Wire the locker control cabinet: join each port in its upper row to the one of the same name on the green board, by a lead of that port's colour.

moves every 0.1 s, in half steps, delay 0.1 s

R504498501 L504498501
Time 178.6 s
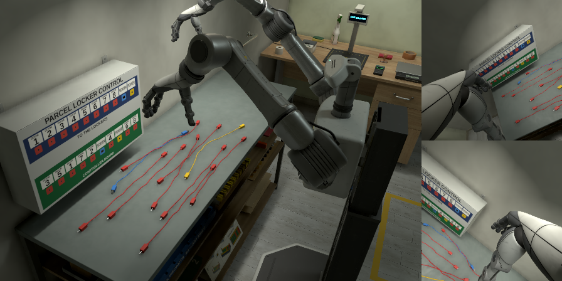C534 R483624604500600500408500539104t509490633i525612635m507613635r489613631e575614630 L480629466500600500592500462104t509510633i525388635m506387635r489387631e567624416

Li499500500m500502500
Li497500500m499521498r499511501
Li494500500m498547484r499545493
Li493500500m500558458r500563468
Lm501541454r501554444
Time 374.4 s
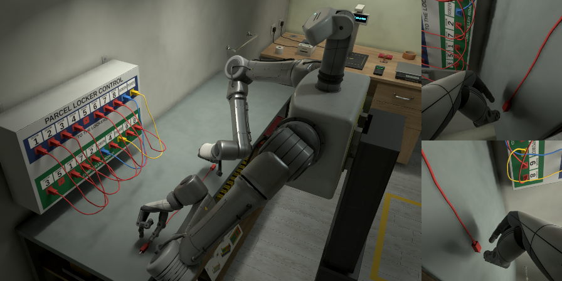C534 R512746572529576558411500545010t516532634i516570636m507547580r489543571e537651598 L456745463471576442589500455010t515468634i517431635m507453580r489457571e487694393

hold
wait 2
L502498499
R500498500 L499498498
hold
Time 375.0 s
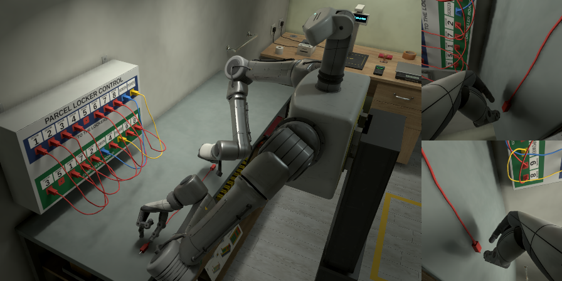C534 R511746572529576558410500545010t516532634i516570636m507547580r489543571e537652598 L456746463471576442589500454010t515468634i517431635m507453580r489457571e487694394

hold
hold
R503508503 L499506498
R505516507 L496516495
R504526511 L495528491
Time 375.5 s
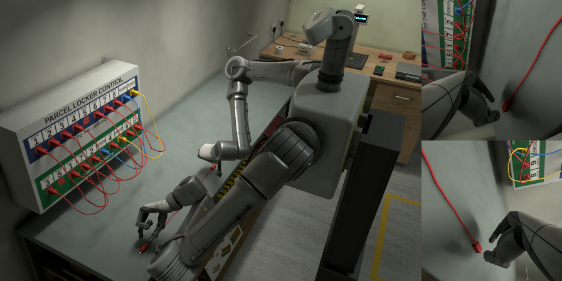C534 R511747572529576558410500545010t516532634i516570636m507547580r489543571e538652598 L456747462471576442589500455010t515468634i517431635m507453580r489457571e487694393

R502532512e503516497 L494532489
R503532507e500514496 L497532493503500501500
R503526503t500501500i500498500 L499526498t500498500i500502500
R504518500t501504500i501494500 L500518500t501495500i500505500
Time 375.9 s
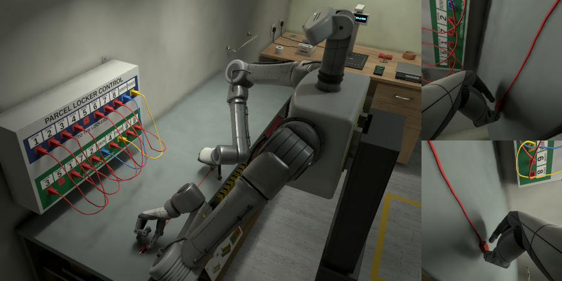C534 R512753574529576558410500545010t516532634i516570636m507547580r489543571e538655598 L454754461471577443589500455010t515468634i517431635m507453580r489457571e489695392

R503512501 L502512499500500500500t501495500
R502506499i501494500 Lt501495500i501505500
Ri500494500 Lt501495500i500501500
Ri500496499 Lt500497499i500504499
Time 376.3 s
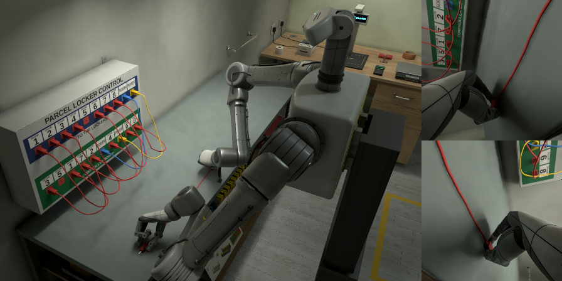C534 R512756574529576558410500544005t516535634i517564636m507547580r489543571e538657597 L454756461471577443589500455004t516463635i517434636m507453580r489457571e490696392

Rt501509497i502491496m500500498r500500498 Lt501491497i502510497m500500497r500499498
Rt501513496i502489495m500500496r500500497 Lt501491497i502511497r500500497
Rt501508498i501494498r500500497 Lt500493498i501508498m500500496r500500497
Rt500506498m500500497r500500497 Lt500493498i501509497m500500497r500500497
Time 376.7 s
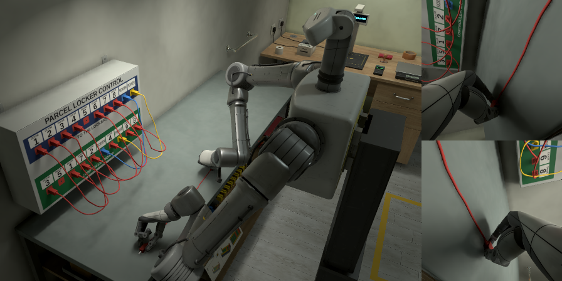C534 R512756574529576558410500544003t516536634i517563635m507547577r489544569e538657597 L454756461471577443589500455002t516462634i517436636m507453578r489456569e490696392

Rt500506498m500500497r500500497 Lt500494498i501508497m500500497r500500497
R503498501t500506498m500500497r500500497 L503496501t500493498m500500497r500500497
R502488499 L503486501t501492498i501506498m500500497r500500497
R502472499498498501500t500507499m500500497r500501497 L503472501e487488501
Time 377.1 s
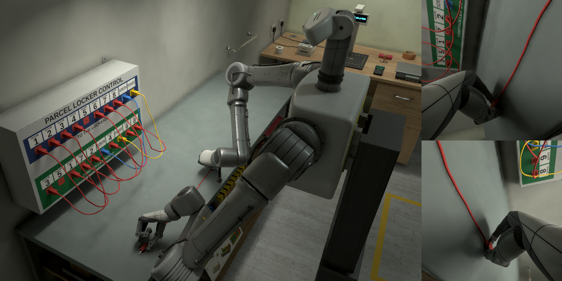C534 R512756574529576558410500544003t516536634i517563635m507547574r489544565e539657597 L454756461471577443589500455003t516463634i517436635m507452574r489456565e490696392

R501450497498492501500 L503450503498502494500t501492497m500500497r500499497
R500432496497486499500t500507499m500500497r500501498e498444518 L502432506496506491500
R498416490497478499500e498424522 L502416506498512488500t501492498i501508498m500500497r500499498
R494410485495472498500t500508497i501492497m500501498r500501498e500414522 L501410504499520485500t501493498i501507498m500499497r500498499
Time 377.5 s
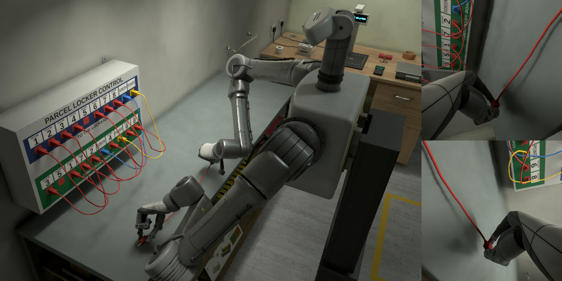C534 R511745573524577558407501538003t516536634i517563636m507547571r489545562e539650600 L454745462473577443588496452003t516463634i517436635m507452571r489455562e486692392

R484414474495466498500t501510496i502490496m500501498e496416512 L497412503501526487500t501492498i501508497
R470424460493464498500t501512496i502488496m500501498r500501499e493426503 L490422502505532490500t501490497i502510497
R453434445493464498500t501514496i502487496r500501499e483438489 L480434499505534492500t501489496i502511496r500500499
R444442436493466498500t501515496i502485495e476442481 L475442497505534492500t501487496i502513496
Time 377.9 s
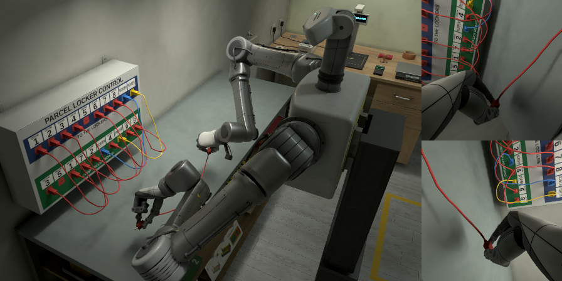C534 R506728567511580559401503514003t516536634i518563635m507548568r489546561e538634603 L453728462468581450576490435003t516463634i517436635m507451568r489454561e481680385

R437446430493466498500t501513496i502487495e473444474 L471446496505534492500t502486496i502515495
R437450430493464498500t501514495i502485494e477450472 L470450494506536493500t501484495i502516494
R437450430494464500500t501515495i502484494e479452474 L471448496506536493500t501484495
R439448429492464501500t501516495e484454474 L471446496508534493500t502484494
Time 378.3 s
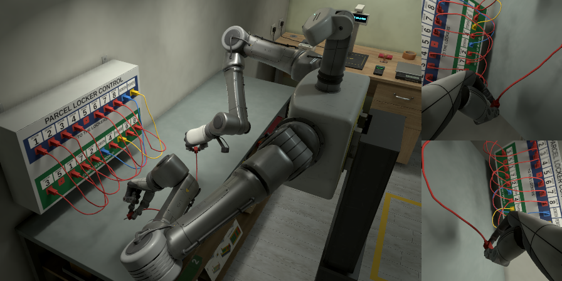C534 R490716550495582556401504485003t516536634i517562635m507548568r489546560e531620596 L445716462461584463553488416002t516462634i517436635m507451568r489454560e478660372

R437448430491464499500t501516495i503485494e486452475 L471448496508534493500t502484494
R437448430491464499500t501516495e489456476 L469448497508536493500t502484494
R435448431491464499500t501515495e489458476 L469448497506536493500t502484495
R435448431491464499500t501515495e491460476 L469448497508536493500t502484495
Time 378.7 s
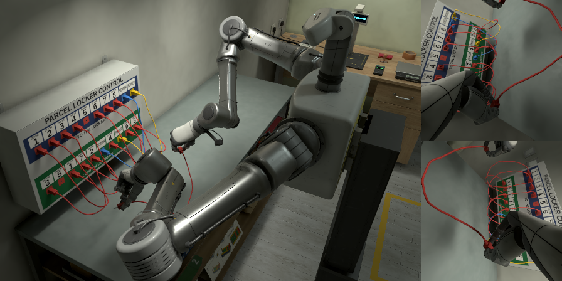C534 R476706535483585549408504461003t516536634i518562635m507548568r489546560e528610590 L438706462458588478530490405002t516462634i517436635m507451568r489454560e480643364

R436448432491464499500t501515495e490462474 L469448497508536493500t502484495
R438450432492464501500t501516495e490468474 L468450495507534491500t502484494
R436446432492466501500t501516495 L467446498506534493500t502484494
R433448438492466501500t501516495 L466448500507534495500t502484494
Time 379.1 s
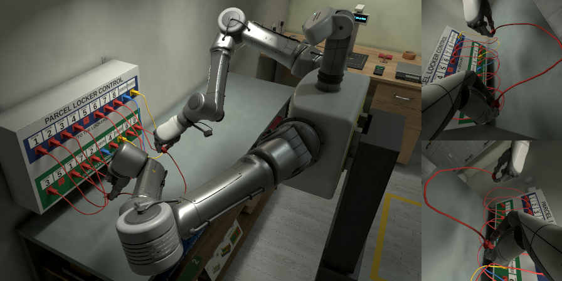C534 R463697522473587541419503441003t516536634i518562635m507548568r489546560e527603586 L432697462459591491508493401002t516462634i517436635m507451568r489454560e482631361

R433446453494466502500t501515495 L460448507507534497500t502484495
R434446472498468505500t501515495 L453450516507532502500t502484495
R430442497502470510500t501515495e502476489 L441450531508530510500t502484495
R429444516504474516500t501516495e505480496 L432452541510530515500t502484494
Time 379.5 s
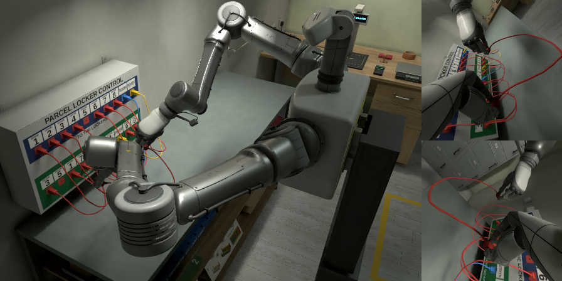C534 R449686512463587532435501424003t516536634i518562635m507548568r489546560e525597580 L422687464458591505484498401002t516462634i517437635m507451568r489454560e481620362

R429444531507476519500t501516495e508488503 L425456546510530520500t502484494
R431446539507478519500t502516495 L426464547511528524500t502484494
R435454538506482515500t502516495 L433488545510524522500t502484495
R439466532504486511500t502515495 L440514538509520518500t502484495
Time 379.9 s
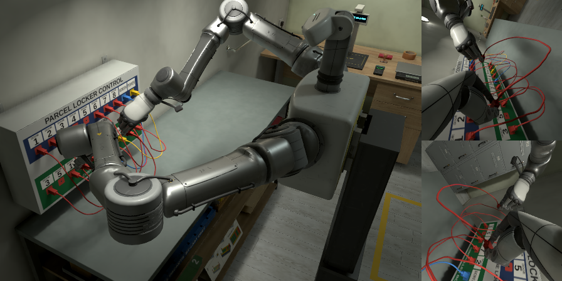C534 R433675518448581529449498414003t516537634i518562635m507548568r489546560e527593580 L406679474449583522464502407002t516462634i517436635m507451568r489454560e474622370

R445482523505492507500t502515495 L450548532505516513500t502484495
R449494517502496506500t502516495 L457574527504510509500t502484495
R452500514t502516495 L464592524502504506500t502484495i503516494
R454504515t502516495 L469596527t502484494e478564553
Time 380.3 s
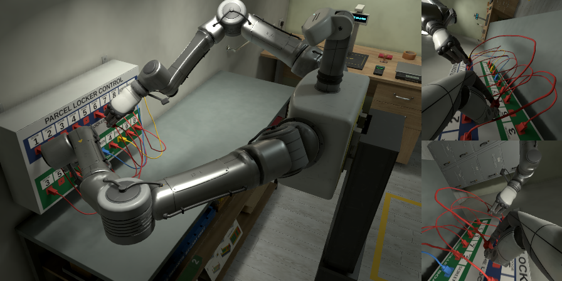C534 R419672523443578527454498411003t516537634i518562635m507548568r489546560e524595577 L394693482445578531455503411002t516462634i517437635m507451568r489454560e467637381

R456502514t501513496i501488496 L477592530t502483494e480556555
R462504512t502515495i502486495 L482582531t501483494
R469504509500500500500t502516495i502485495 L490568530t501484495
R477502507t502513496i502487495 L498550529t501484495
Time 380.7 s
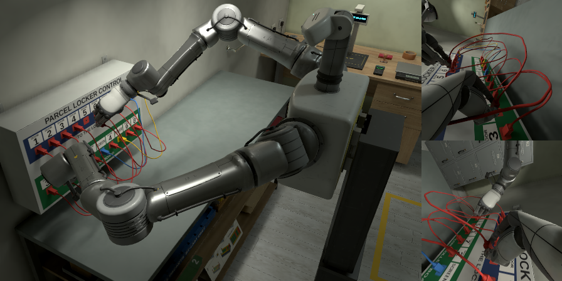C534 R411673525443578527454498411003t516537634i518563635m507548568r489546560e521597573 L389709487445578531455503411002t517462634i518436635m507451568r489454560e464645389

R484500504t501507498i500492497 L504532522t501484495
R493498503t501505499i500494498 L505518513t501489496i501511496m500500499
L503506507t500493498i500507498
Rt501506498r500500501 Lt501493498i501507498
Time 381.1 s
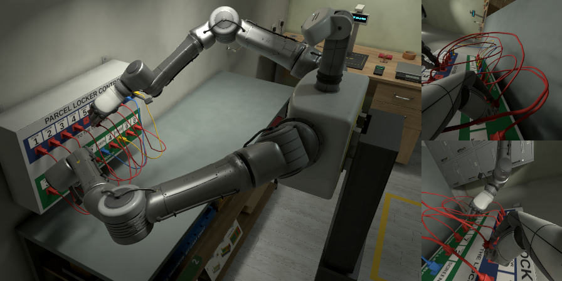C534 R407674526443578527454498411004t516536634i517563635m507548568r489546560e519598569 L389715491445577531455503411003t516463634i517436635m507451568r489454560e463651394

Rt501507498 Lt500492498m500500501
Lt500492498
hold
hold
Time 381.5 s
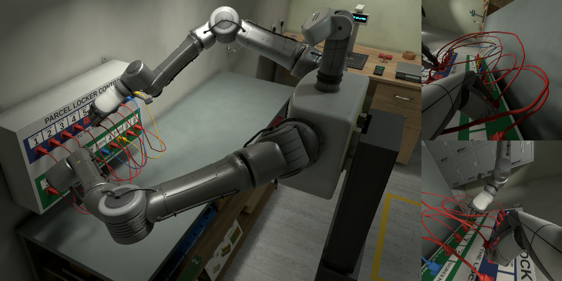C534 R407674526443578527454498411004t516536634i517563635m507548568r489546561e519598569 L389716491444577530455503411003t516463634i517436635m507451568r489454560e463651395

R505498502
L507496502
hold
L504496500
hold
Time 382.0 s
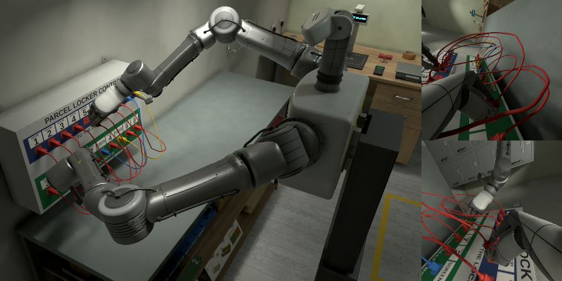C534 R407674526443578527454498411004t516536634i517563635m507548568r489546561e519598570 L389715491444577531455503411003t516463634i517436635m507451568r489454560e463651394

hold
hold
R498498507497502499500 L498498505
R489498511 L490498508
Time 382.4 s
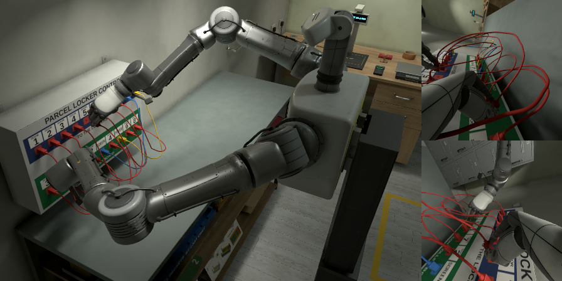C534 R407674526444578527454498411004t516536634i517563635m507548568r489546561e519598569 L389715491444577530455503411003t516463634i517436635m507451568r489454560e463651395

R487498511 L488498509
R490498508 L489498506497500499500
R490498508 L490498508
R492498507 L490496508
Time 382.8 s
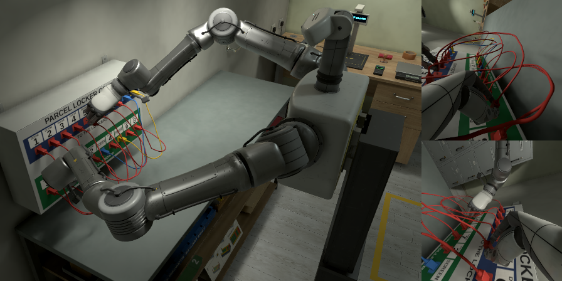C534 R404674528444578527453497412004t516536634i517563635m507548568r489546561e518598567 L386716492445578530455502411003t516463634i517436635m507451568r489454560e462652398

L496496506
Rt500507498i501492498m500500501 Lt501491498i501509498r500500501
R501498504t500509497i501491497 Lt501490497i501510497
Rt500507498i501492498m499500500 Lt501488496i501512496
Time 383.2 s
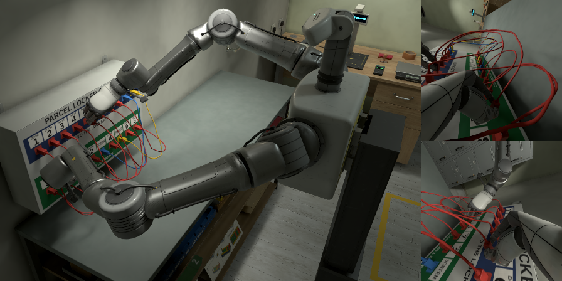C534 R403674528444578527454497411004t516536634i517563635m507548568r489546561e517598566 L385716493445578530455502411003t516463634i517436636m507451568r489454561e462652400

Rt501510497i502490496 Lt501485495i502516494
R498500507t501518494i503482493m500500501 L497498503t503474490i505525489
R492502512t503529488i506472486 L491498505t505462481i508537480
R488502513t504536482i507466481m501500500 L486500508t505460479i508539478
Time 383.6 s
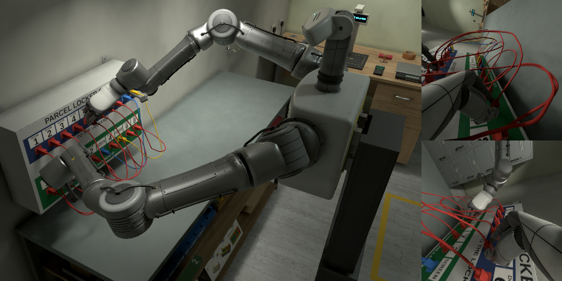C534 R402674529444578527454497411003t516536634i517562635m507548569r489546561e517599566 L384716493445578530455502411002t517462634i517437635m507451568r489454561e462653400

R488504513t505538481i508464479m500500499 L484502508t505460479r500500499
R485504516t504537481r500500499 L481502507t505461480
R482506520500502500500t504537481i508463479 L481504507t505461480m500500499
R478506521t504537481 L479504508t505461480
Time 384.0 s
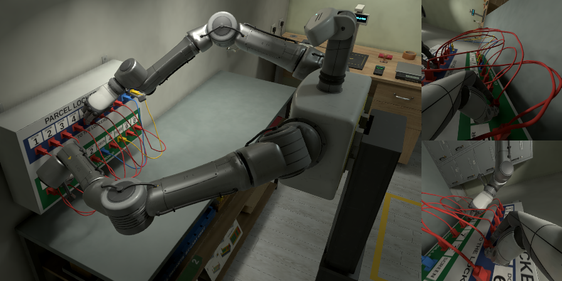C534 R400674530444578527454497411001t517538633i517562635m507548568r489546561e516600564 L382716494445578530454502411000t517460634i518436635m507451568r489454560e461654404

R478506521t504536482 L474506510t505461480
R476508522t505536482 L474508510t505462480
Rt504536482 L475508512t505462480
R478508521t504536482 Lt505462480
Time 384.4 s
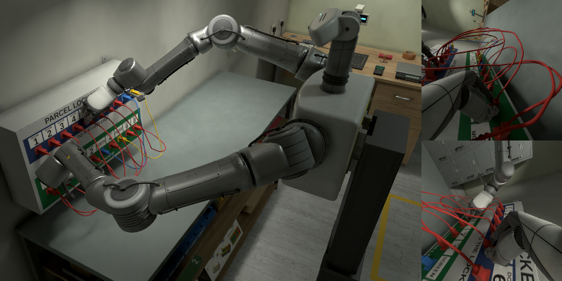C534 R400674530444579526454497411001t517538633i518562635m507548568r489546560e515602561 L382716494445578530454502411000t517459633i518435636m507451567r489454560e461655407

Rt504536482 Lt505463480
Rt504536482 Lt505463480
R485506516t504536482 L486506508t505463480
R493504511t504536482 L495502504t505463480e499492492
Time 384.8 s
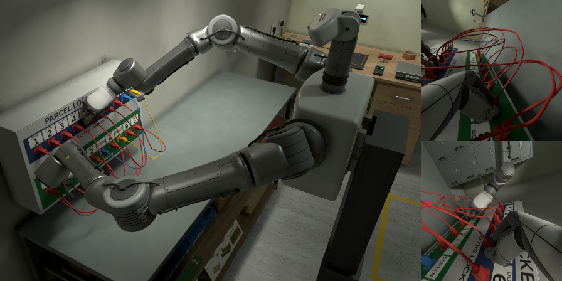C534 R400674530444579527454497411001t517538633i518562635m507548568r489546560e515602561 L381716494445578530454502411000t517459633i518435636m507451567r489454560e460655407

R502502506t504536482 L505500502t505463480e502490482
R509500501t504536482 L513498499t505463480i508541477e503492480
R511498500t505536482 L515498499t505462480e504496483
R511498500t505536482 Lt505462480i508541477e500500496
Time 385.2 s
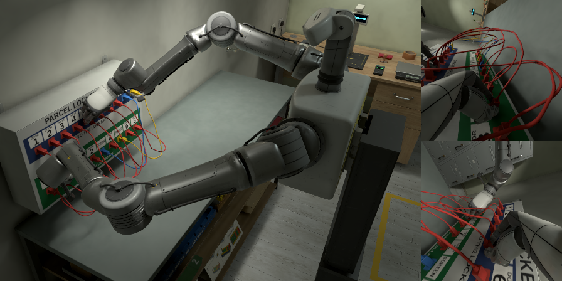C534 R400674530444578527453497412001t517538633i517562635m507548568r489546560e516600563 L382716494445578530455502411000t517460633i517435636m507451567r489454560e461653404

Rt505536482 Lt505462480
Rt505536481 L511496500t505462480
Rt504533485i507466481 Lt505462480
Rt501516495i503483494 Lt504468485i507535482m500500502r500500501
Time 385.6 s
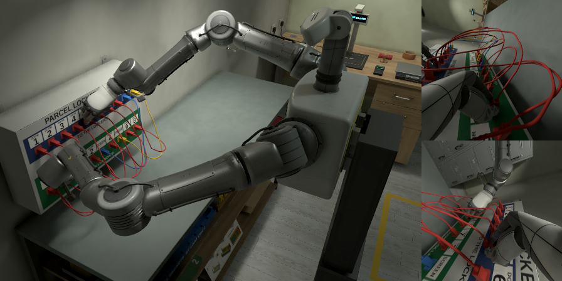C534 R400674530444578527453497412001t517538633i517562635m507548568r489546560e517599565 L382716494445578530455502411000t517460634i517435636m507451567r489454560e461652402

R509498501t500499500i500501500 L511496500t501485494i503518493m500501505r500502505
R507500502 L509498501t499503500i500500499m500500507r500501506
Lt499508501i500495500m500501509r500503508
R508494499t500500499i500500499 L510490498t499508500i500494500r500501506
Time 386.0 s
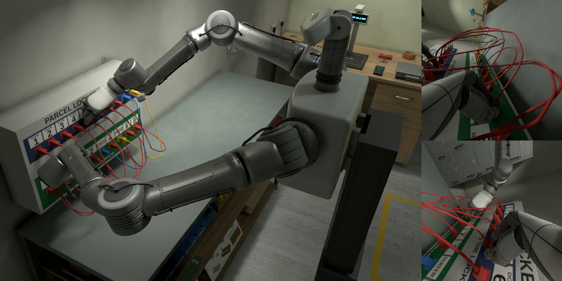C534 R400674530444578527453497412005t516536633i517565635m507548568r489546560e517599565 L382716494445578530455502411004t516463634i517435635m507452573r489455565e461653402

R510486498t500499500i500501500 L509478495t499506500i499495500m500501504r500501505
R526480496t499496500i499503500 L517460487t499502500i499498500m500500502
R550476492i499503500 L532442477t500499500i499500500m500500502
R573476489t500498500 L541424467i500501500e511450444
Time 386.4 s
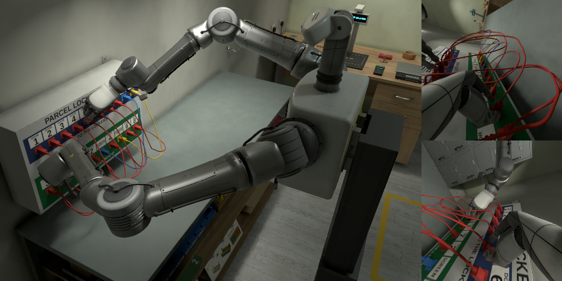C534 R403671529444578527453497412008t516534633i517567635m507548568r489546560e518597565 L385711492445578530455502411012t515470634i516430635m507453579r489457571e461650399

R584480491499500498500m500500502r500499502 L545412461e514440441
R587494493499502496500r500499506 L546406459e518440442
R586508489498506494500t500498501i500502500m500499507r500499506 L544406458t500501500i500499500e521446447
R583522481496510491500t499494501i500506500m500499505r500499506 L544414458t499505500i500495500e525446448
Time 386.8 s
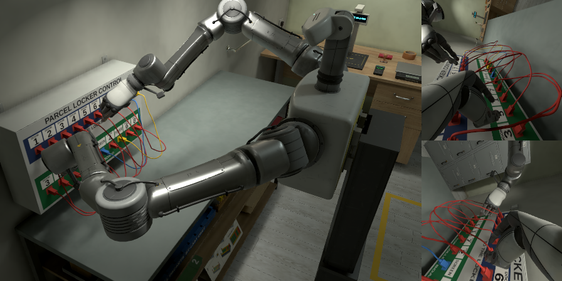C534 R420669527445579527452497412010t516532633i516569635m507548570r489545564e525591577 L393693484444578530455502411011t515468634i516430635m507453580r489457572e465638385

R578530475494512489500t499491500i500509500m500497505r500499505 L548424458500498496500t499508500i500492500
R577534471494514489500t498490500i500510500m500498504r500499504 L560444456497494493500t499510500i500490500
R578534468495514487500t498489500i500511500m500499504r500499503e500500500 L571462456496488489500t498511500i499489500
R578536468495514487500t498489500i500511500m500502504e496500495 L582486456495482487500t498511500i500489500
